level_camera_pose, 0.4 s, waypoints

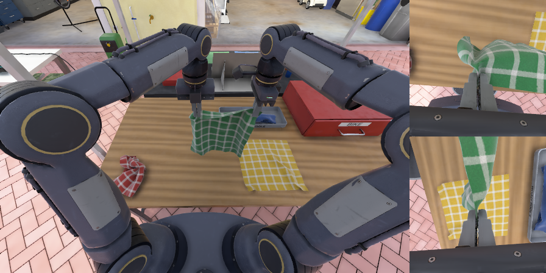R 178 366 398, 0 100 0, 0 0 100, 2. L -27 366 395, 0 100 -1, 100 0 1, 2. Base. Head 0 52. Camera 693, 0 78 62, 100 0 0
R544591349500600500500500600002 L493591349500600499600500501002 B500500500 E500500

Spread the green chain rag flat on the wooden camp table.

R546591349500600500500500600000 L492591349500600499600500501000
